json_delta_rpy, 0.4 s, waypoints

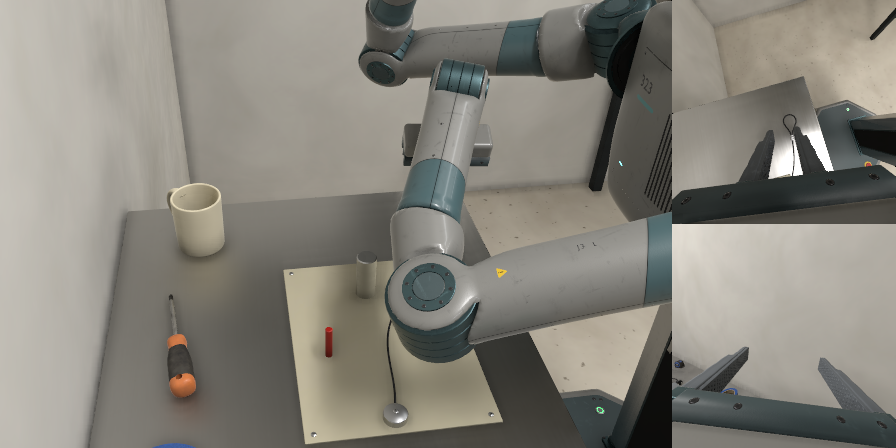R 605 -218 459, 88 48 -7, 46 -88 -14, 128. L 376 -180 55, -3 -30 -95, -99 13 -1, 36. Camera 680 759 727, -12 -80 -59, -99 14 1

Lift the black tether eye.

{"right": {"position": {"x": 0.2, "y": 0.3, "z": 0.0}, "rotation": {"roll": -0.1, "pitch": -0.1, "yaw": 0.0}}, "left": {"position": {"x": -10.9, "y": -3.1, "z": -11.1}, "rotation": {"roll": -0.1, "pitch": 0.3, "yaw": 0.0}}}
